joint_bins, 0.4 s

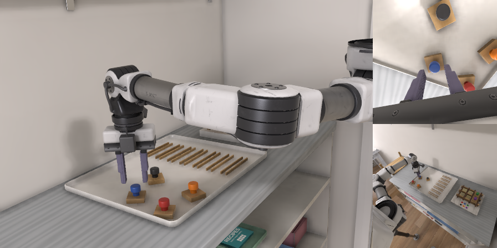R joints -75 95 87 95 85 92 39, 713 247 63, 0 0 -100, -86 -51 0, 38. Torso joints 607. Base. Camera 168 886 435, 50 -81 -29, -86 -51 -6

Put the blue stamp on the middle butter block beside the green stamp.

128 125 132 128 132 125 128 88 128 128 128 128
